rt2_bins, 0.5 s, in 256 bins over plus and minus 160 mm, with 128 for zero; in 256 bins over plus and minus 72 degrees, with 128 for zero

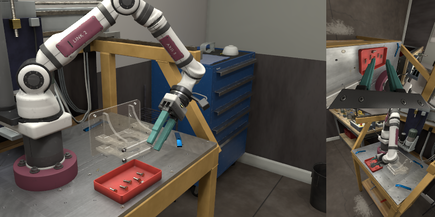R 170 -258 111, -73 2 -68, -68 3 73, 30. Camera -449 -737 483, 76 56 -33, 59 -81 1

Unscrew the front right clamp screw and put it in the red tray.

1 128 128 128 128 128 128 158
